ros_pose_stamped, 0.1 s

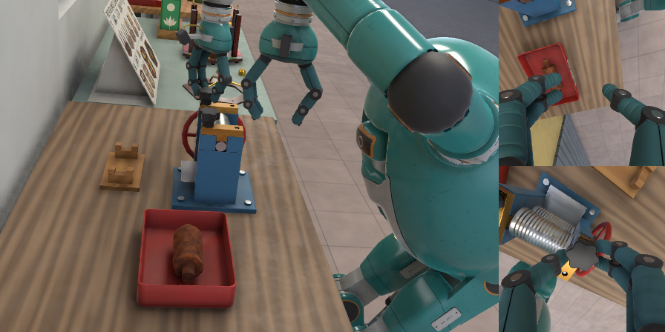R 501 -61 204, 0 1 -100, 56 -83 0, 29, tips 0 -23 145, 12 23 146, -12 22 146. L 405 207 271, 1 0 -100, -95 31 -1, 49, tips 0 34 145, 12 -32 147, -12 -32 146. Base. Camera 581 1059 590, -15 -89 -44, -99 10 12
right_pose: {position: {x: 0.5012, y: -0.0610, z: 0.2035}, orientation: {x: -0.956, y: -0.293, z: -0.003, w: 0.002}}
right_gripper: {position: 0.0288}
right_thumb: {thumb_x: 0.0000, thumb_y: -0.0234, thumb_z: 0.1455}
right_index: {index_x: 0.0115, index_y: 0.0231, index_z: 0.1464}
right_middle: {middle_x: -0.0115, middle_y: 0.0218, middle_z: 0.1464}
left_pose: {position: {x: 0.4054, y: 0.2068, z: 0.2707}, orientation: {x: -0.589, y: 0.808, z: -0.001, w: 0.003}}
left_gripper: {position: 0.0492}
left_thumb: {thumb_x: 0.0000, thumb_y: 0.0340, thumb_z: 0.1452}
left_index: {index_x: 0.0115, index_y: -0.0324, index_z: 0.1468}
left_middle: {middle_x: -0.0115, middle_y: -0.0321, middle_z: 0.1464}
base: {forward: 0.0000, left: 0.0000, turn_left: 0.000}

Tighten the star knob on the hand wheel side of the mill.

right_pose: {position: {x: 0.5033, y: -0.0608, z: 0.2046}, orientation: {x: -0.998, y: -0.057, z: -0.004, w: 0.006}}
right_gripper: {position: 0.0139}
right_thumb: {thumb_x: 0.0000, thumb_y: -0.0005, thumb_z: 0.1365}
right_index: {index_x: 0.0115, index_y: 0.0072, index_z: 0.1413}
right_middle: {middle_x: -0.0115, middle_y: 0.0051, middle_z: 0.1406}
left_pose: {position: {x: 0.4057, y: 0.2070, z: 0.2706}, orientation: {x: -0.589, y: 0.808, z: -0.001, w: 0.003}}
left_gripper: {position: 0.0491}
left_thumb: {thumb_x: 0.0000, thumb_y: 0.0339, thumb_z: 0.1452}
left_index: {index_x: 0.0115, index_y: -0.0323, index_z: 0.1469}
left_middle: {middle_x: -0.0115, middle_y: -0.0322, middle_z: 0.1463}
